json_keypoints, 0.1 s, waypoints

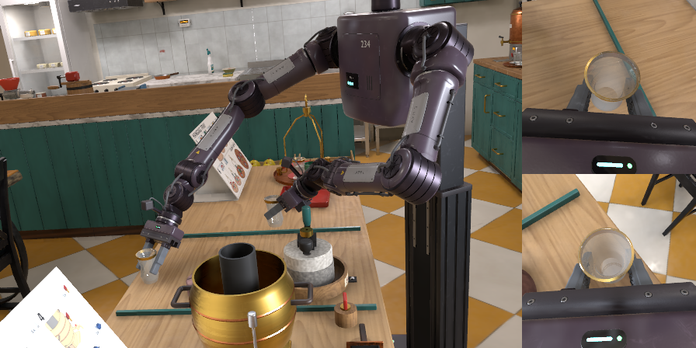R 728 -143 42, 60 36 -71, 51 -86 0, 44. L 352 -144 109, 47 -63 -61, -80 -60 0, 43. Base. Camera 860 1100 651, -34 -89 -30, -92 39 -10
{"right": {"points": [655.1, -186.8, 126.9, 711.1, -115.6, 41.9, 744.0, -170.4, 41.7]}, "left": {"points": [295.4, -68.4, 183.2, 327.0, -163.0, 109.5, 377.2, -125.4, 109.4]}, "base": [0.0, 0.0, 0.000]}

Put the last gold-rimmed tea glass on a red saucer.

{"right": {"points": [654.8, -187.4, 134.6, 712.1, -117.9, 50.1, 742.9, -168.1, 50.2]}, "left": {"points": [295.4, -69.2, 182.9, 328.0, -163.1, 109.2, 376.2, -126.9, 109.1]}, "base": [-0.4, 0.1, 0.000]}
